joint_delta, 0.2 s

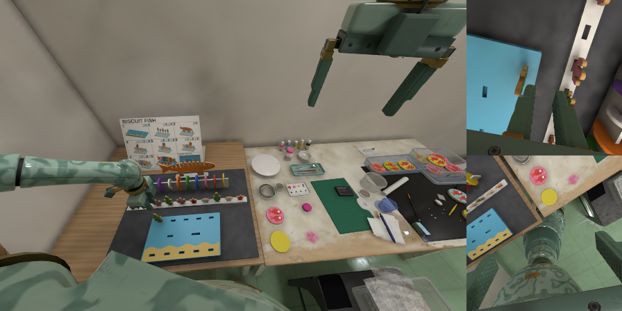R joints 133 26 -100 92 -95 121 -156, 397 -106 594, 0 0 -100, 0 -100 0, 110. L joints 72 78 -113 108 86 -61 -15, 307 424 126, 0 0 -100, 94 34 0, 21. Torso joints 480. Base. Camera 105 21 719, 68 18 -71, 26 -96 0

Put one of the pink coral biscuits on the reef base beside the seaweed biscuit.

R500501500501500500501500 L481450510379555540402500 B500500500
